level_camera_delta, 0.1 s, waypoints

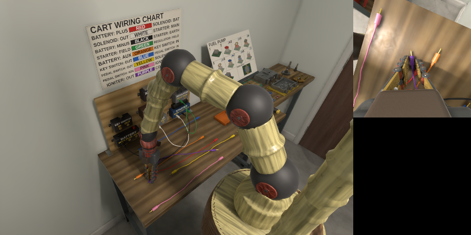R -126 930 599, 0 98 -20, -91 8 40, 20. Camera 1833, 1 65 76, 100 -1 0

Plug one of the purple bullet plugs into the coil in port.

R500503499500500500490
